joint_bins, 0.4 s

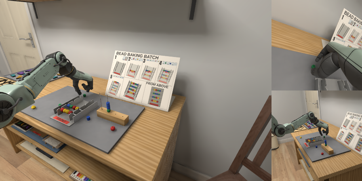R joints -13 23 81 -19 -70 46, 734 106 813, 9 15 -99, 87 -49 0, 17, tips 20 31 149, 20 81 150, 8 53 89, -13 48 80. Torso joints 636. Base. Camera 90 -430 1208, 85 27 -45, 30 -95 1

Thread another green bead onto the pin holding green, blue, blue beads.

129 126 119 127 139 131 21 128 134 128 129 125 129 128 128 128 128 128 128 128 128 128 128
